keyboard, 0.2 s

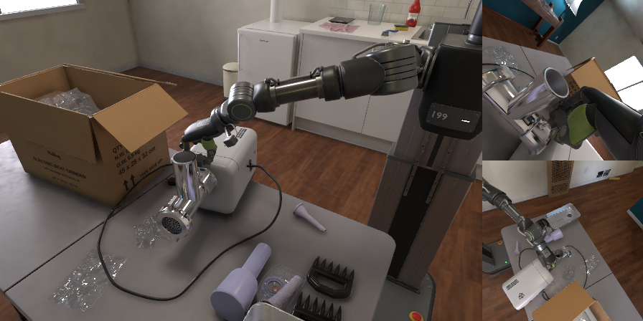R -113 450 686, -5 99 15, -96 -9 26, 38, tips 16 23 113, 26 77 114, 7 76 114, -12 48 55, -26 45 51. Camera 681, 0 56 83, 100 0 0

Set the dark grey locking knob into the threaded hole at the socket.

> d1 f1 w1 x15
